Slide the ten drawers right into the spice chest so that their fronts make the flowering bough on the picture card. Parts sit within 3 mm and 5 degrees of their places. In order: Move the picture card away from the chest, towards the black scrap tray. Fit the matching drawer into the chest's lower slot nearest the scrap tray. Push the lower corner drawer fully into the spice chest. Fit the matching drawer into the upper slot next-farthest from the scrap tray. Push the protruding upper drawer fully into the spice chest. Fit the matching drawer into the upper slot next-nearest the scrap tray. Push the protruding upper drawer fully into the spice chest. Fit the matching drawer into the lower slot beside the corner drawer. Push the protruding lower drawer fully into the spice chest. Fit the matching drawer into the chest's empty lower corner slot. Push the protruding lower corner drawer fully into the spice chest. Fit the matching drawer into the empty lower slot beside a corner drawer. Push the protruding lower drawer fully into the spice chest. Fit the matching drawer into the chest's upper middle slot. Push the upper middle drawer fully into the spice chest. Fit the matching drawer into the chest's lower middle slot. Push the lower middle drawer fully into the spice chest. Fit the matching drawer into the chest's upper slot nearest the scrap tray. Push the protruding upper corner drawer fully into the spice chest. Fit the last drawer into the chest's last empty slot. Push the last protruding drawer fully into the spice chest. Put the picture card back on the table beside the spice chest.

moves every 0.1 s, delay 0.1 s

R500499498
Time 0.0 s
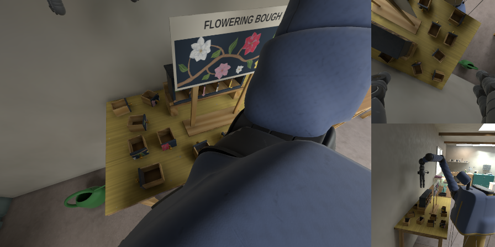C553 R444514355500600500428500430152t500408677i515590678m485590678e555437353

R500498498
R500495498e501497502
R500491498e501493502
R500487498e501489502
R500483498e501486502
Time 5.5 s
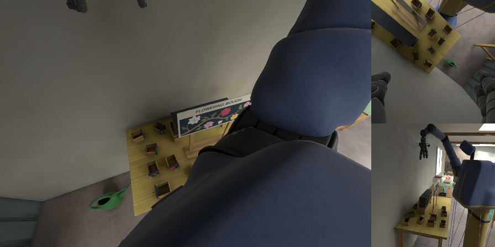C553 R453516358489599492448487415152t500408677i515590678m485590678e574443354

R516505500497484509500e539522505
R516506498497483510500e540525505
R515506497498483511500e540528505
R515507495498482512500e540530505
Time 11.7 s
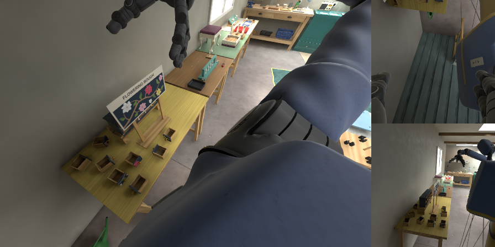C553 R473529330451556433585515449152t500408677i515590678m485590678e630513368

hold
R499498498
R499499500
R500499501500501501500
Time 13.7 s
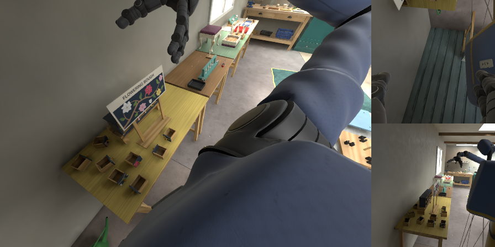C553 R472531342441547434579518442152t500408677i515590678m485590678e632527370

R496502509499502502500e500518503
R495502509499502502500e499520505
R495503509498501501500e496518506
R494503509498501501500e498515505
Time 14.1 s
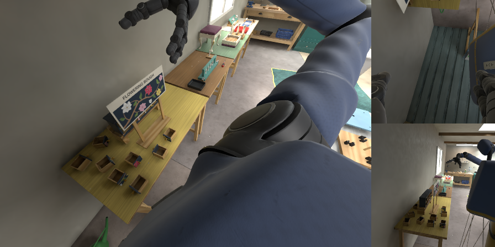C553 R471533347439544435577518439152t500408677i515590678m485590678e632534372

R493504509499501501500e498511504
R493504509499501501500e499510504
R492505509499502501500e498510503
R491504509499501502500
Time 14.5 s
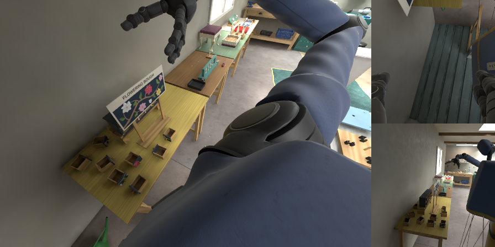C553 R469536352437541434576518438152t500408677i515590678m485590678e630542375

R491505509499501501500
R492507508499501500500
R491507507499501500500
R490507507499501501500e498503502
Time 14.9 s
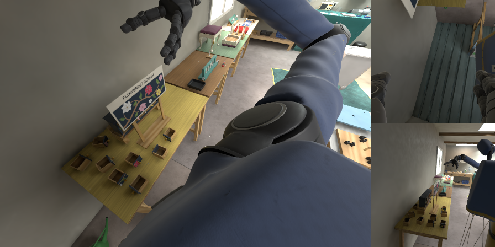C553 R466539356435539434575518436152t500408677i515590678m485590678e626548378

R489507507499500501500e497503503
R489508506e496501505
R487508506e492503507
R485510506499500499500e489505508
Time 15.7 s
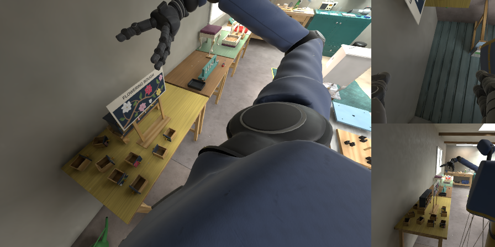C553 R456547362436537433576516437152t500408677i515590678m485590678e616555386

R485510501501499499500e487502509
R485509501501499499500e487502510
R485510500501499498500e487499509
R485510500501499498500e487499509
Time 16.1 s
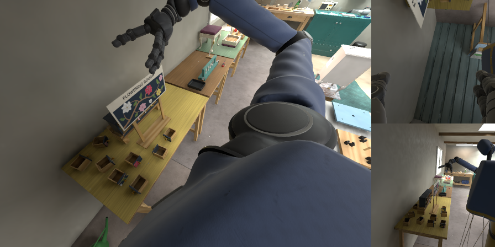C553 R450552364438539432577515439152t500408677i515590678m485590678e609557391

R485509499502499498500e486498509
R485510499502498497500e483496509
R485510499503498497500e483494510
R485510499503499497500e485494509
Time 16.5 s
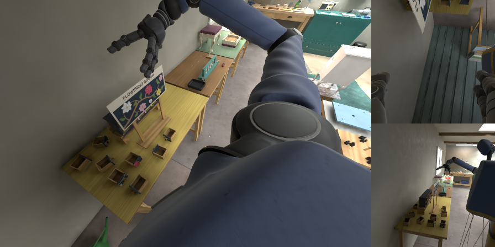C553 R443557364442542431580513441152t500408677i515590678m485590678e601556396

R485509498503499497500e485492508
R486509498503498497500e484491509
R486509498504498496500e482490509
R487510498504498496500e483490509
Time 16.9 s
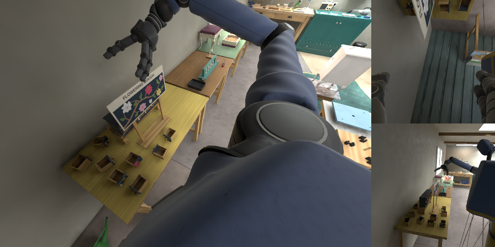C553 R437562364446548431582512444152t500408677i515590678m485590678e593553400

R488509499504498496500e483488507
R488508499505499496500e485485507
R489509499505499496500e486486506
R490509499505499496500e486486505
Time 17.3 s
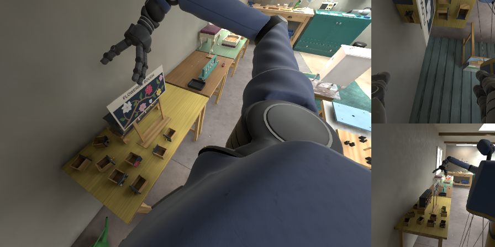C553 R432567365450555433584511447152t500408677i515590678m485590678e585548404

R491508501505499496500e486485504
R491507501505498496500e485484505
R493507502506498495500e486482505
R493507502506499495500e486481503
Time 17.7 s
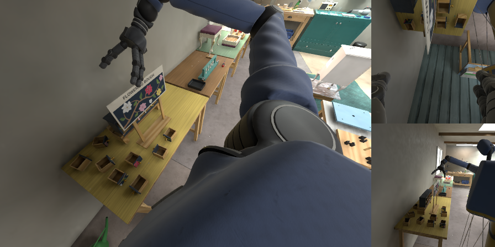C553 R429571366455561435586509449152t500408677i515590678m485590678e578541406

R494506502506499495500e489481503
R495506503506499496500e488481501
R496505504506499496500e489482501
R498505505506500495500e489482500
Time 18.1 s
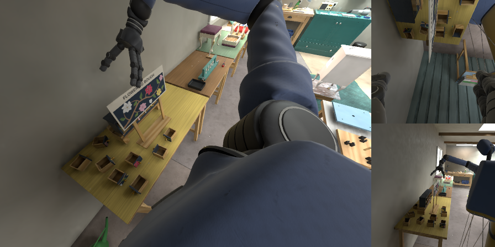C553 R427575369461570440587508452152t500408677i515590678m485590678e572532407

R498504505506500495500e490482500
R499503506506499496500e491481499
R499503507506499496500e489479498
R500502507506500495500e490480498
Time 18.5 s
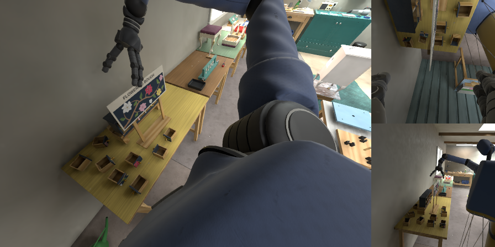C553 R426577372466577445588506454152t500408677i515590678m485590678e567524407

R501501507506500495500e492481498
R502501507506500496500e493482497
R502501508506500496500e494482497
R503500508506500496500e493484497
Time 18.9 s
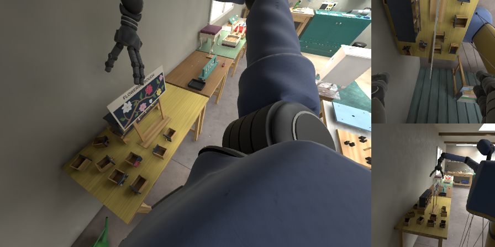C553 R427579377471583452589504454152t500408677i515590678m485590678e563516406

R503499508505500496500e494483496
R503499508505501496500e495484496
R504498508505501496500e495484496
R504498508505500497500e495485496
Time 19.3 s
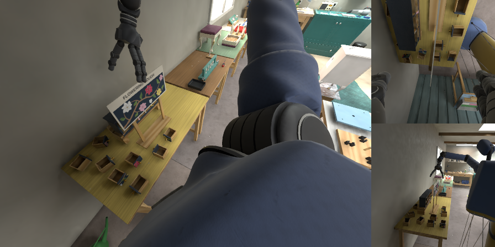C553 R429579381476587458589502454152t500408677i515590678m485590678e561508404

R504498508505500497500e496486496
R504497507505501497500e496485495
R504497507504501497500e496486495
R504497506504500497500
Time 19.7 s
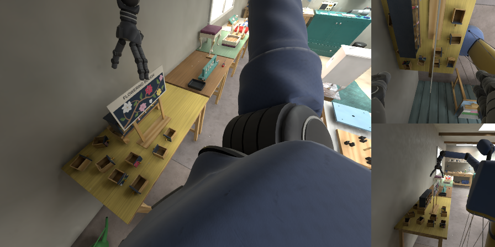C553 R431579386479591464588502453152t500408677i515590678m485590678e559501402

R504496506504500497500
R504496506503501498500e498492497
R504497505503501498500e499491496
R504497504503500498500e499492497
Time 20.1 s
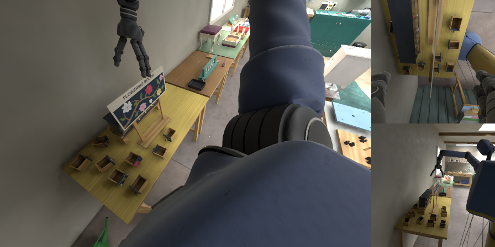C553 R433578390482593468588501453152t500408677i515590678m485590678e558497400

R503497503503500498500e498493498
R503497503e499494498
R503497502502500499500
R502497501502501499500
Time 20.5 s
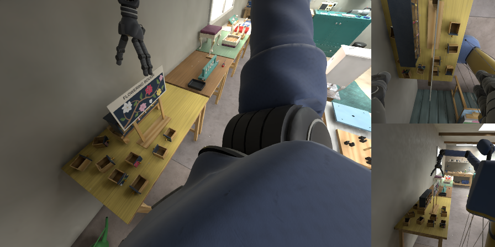C553 R434577392484594471588500452152t500408677i515590678m485590678e558493399

R502498500
R501498500501500499500
hold
hold
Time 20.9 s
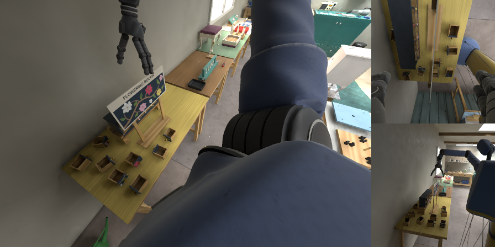C553 R435577393485595473588500452152t500408677i515590678m485590678e557492398

hold
R501502498t500506500i500494500m500494500
R501505498t500512500i500488500m500488500
R500508498t500511500i500489500m500489500
R499509499t500510499i500490499m500490499
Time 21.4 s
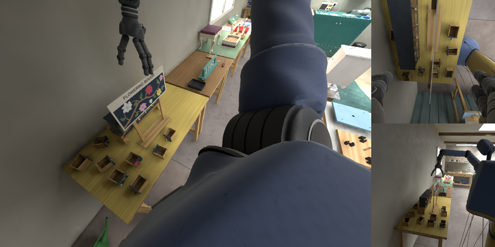C553 R435578393485595473588500452147t500414677i515584679m485584679e557493399

R499511499t500507499i500490499m500489499
R500511498500501500500t500506500i500489500m500489500e501505502
R501511498t500506500i500488500m500488500
R500510498t500507500i500488500m500487500
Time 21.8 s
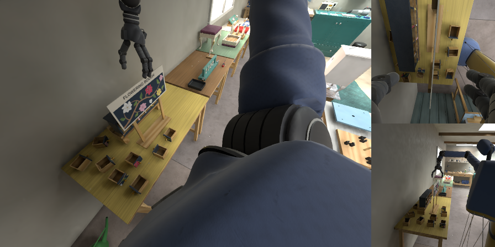C553 R435584393485595473587500451122t500425676i515570678m485570678e557495400

R500510498t500508500i500488500m500488500
R500510499t500508500i500488500m500488500
R500509499t500508500i500488500m500488500
R499506499t500509500i500488500m500488500
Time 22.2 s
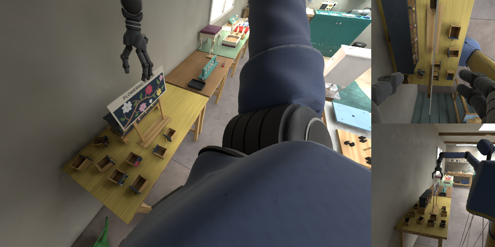C553 R435589394485595473587500451099t500434677i515556678m485555678e557497401

R500502498t500509500i500488500m500488500
Rt500510500i500488500m500488500
Rt500509500i500488500m500488500
Rt500511500i500488500m500488500
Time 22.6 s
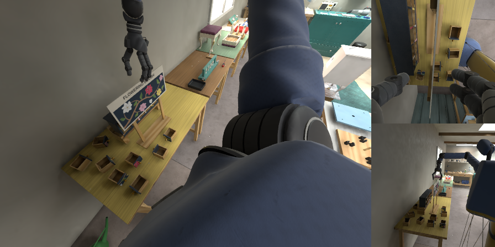C553 R435591394485595473587500451074t500445677i515542678m485541678e557498401

R499499498t500512500i500488500m500488500
Rt500512500i500488500m500488500
Rt500512500i500495500m500495500
Rt500512500i500495500m500495500
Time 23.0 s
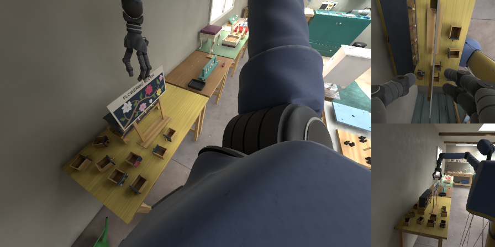C553 R435591394485595473587500451046t500459677i515527678m485527678e557498401

Rt500512500i500496500m500497500
Rt500505500i500499500m500499500
Rt500506498i500493498m500494498
Rt500504500i500499500m500499500
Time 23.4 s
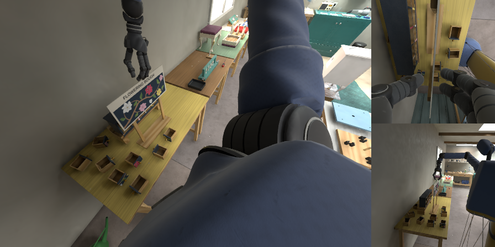C553 R435591394485595473587500451028t500472677i515523678m485522678e557498401

Rt500506499i500496499m500496499
Rt500512496i500492497m500492497
Rt500501500i500499500m500499500
Ri500504501m500504501
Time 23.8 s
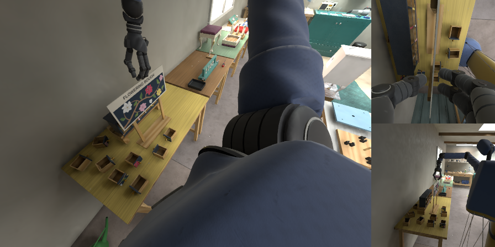C553 R435591394485595473587500451017t500479675i515518677m485518677e557498401

hold
hold
hold
hold
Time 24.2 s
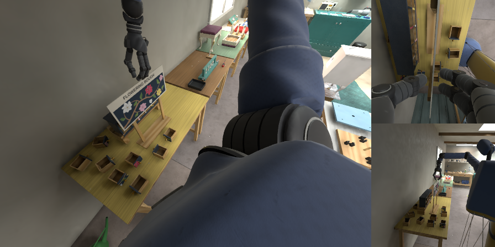C553 R435591394485595473587500451022t500477676i515521678m485521678e557498401

R501505498t500499501m500501501
R501512499
R500517499m500501500
R500519499t500503500i500498501m500497500e500509503
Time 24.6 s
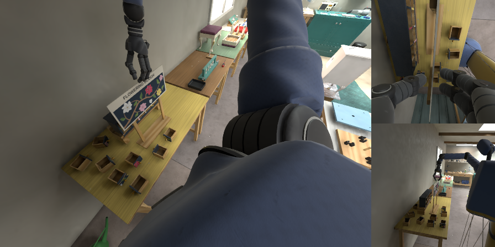C553 R435595394485595473587500451023t500476677i515522678m485522678e557500402

R500518498t500505499i500498500m500496499e500508503
R500513497t500503500i500498500m500497500
R500506497m500499500
hold
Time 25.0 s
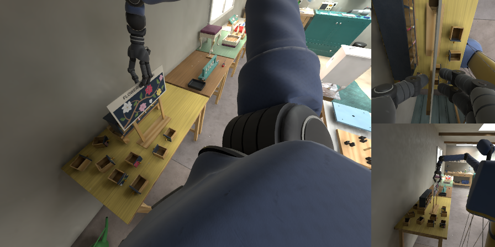C553 R435602394485595473587500451017t500480677i515520678m485519678e556502403

hold
Rt500505500i500496500m500496500
Ri500495500m500495500
Rt500506500m500495500
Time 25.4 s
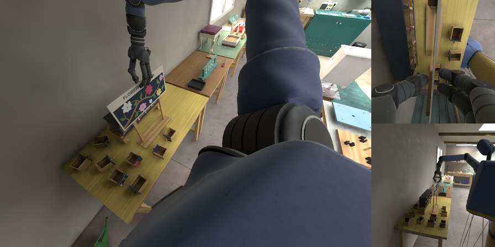C553 R435602394485595473587500451014t500482677i515518678m485518678e556503403

Rt500506500i500495500m500495500
Rt500505500i500495500m500495500
Rt500506500i500495500m500495500
Rt500501500i500495500m500495500
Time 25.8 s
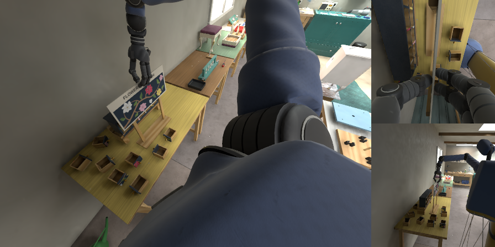C553 R435602394485595473587500451002t500488677i515512678m485512678e557503403

R500496498i500498500m500499500
R500494498t500508496i500495497m500495497
R500491498t500517492i500491495m500490495
R500488498t500521489i500487493m500486493
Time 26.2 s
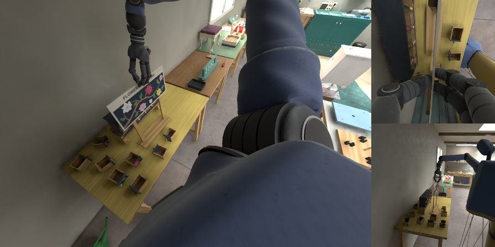C553 R435601394485595473587500451000t500488677i515511678m485511678e557502403

R500487498
R500488498i500486494
R500491498t500518491m500486494
hold
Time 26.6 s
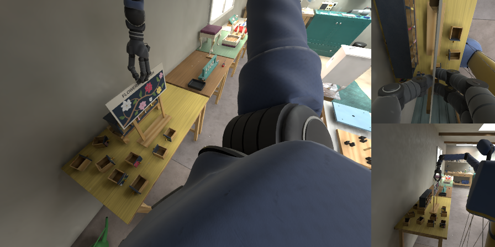C553 R435597394485595473587500451000t500490676i515510677m485510678e557501402

hold
hold
hold
hold
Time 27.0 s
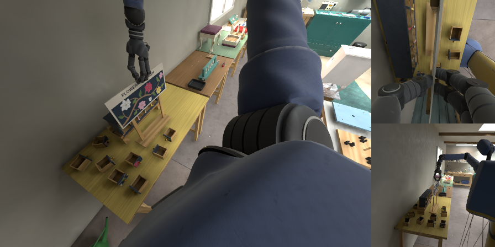C553 R435596394485595473587500451000t500490676i515510677m485510678e557501402

R501497498
hold
hold
hold
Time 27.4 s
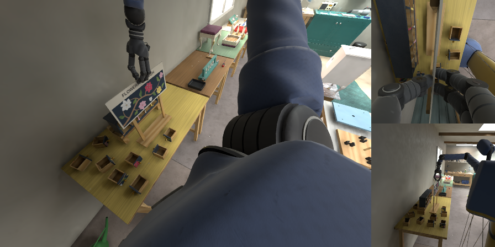C553 R435596394485595473587500451000t500490676i515510677m485510678e557501402

R505497502500502500500
R510497507500503500500
R515497513500504500500e516503498
R519496518501505500500
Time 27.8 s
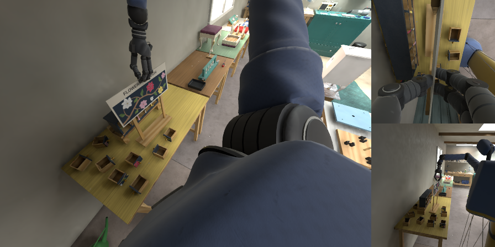C553 R438596396484595473586500449000t500490676i515511677m485510678e560502402

R523495524501507500500
R526496528500508500500
R530496531500508500500
R531496533501509500500e526509495
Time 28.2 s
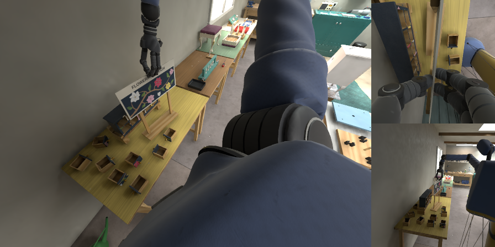C553 R448596408481595475580500440000t500490676i515510677m485510678e569505401

R532496534501510499500e525508495
R533496533501510499500e523509495
R533496534500509500500e521510495
R533496534500509500500e520510495
